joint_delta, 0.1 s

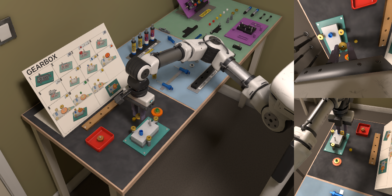R joints 6 102 -77 98 103 -101 -9, 605 349 104, 1 0 -100, 98 21 1, 25. Torso joints 512. Camera -7 815 952, 55 -45 -70, -64 -77 0

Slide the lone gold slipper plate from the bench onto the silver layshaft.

R544528495569542527528490
